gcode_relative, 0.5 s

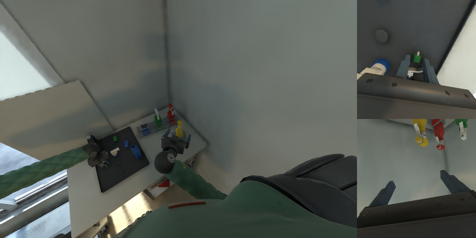R 492 -130 348, 77 -52 -36, 56 83 0, 110. L 602 399 27, 0 0 -100, -34 94 0, 30. Base. Camera 135 -17 901, 63 -19 -75, -29 -96 0

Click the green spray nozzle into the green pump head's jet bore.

T1 G91 G1 X-0.4 Y0.0 Z0.2
T2 G91 G1 X0.3 Y-0.2 Z-5.7 A0.0 B0.0 C0.0 S9.4
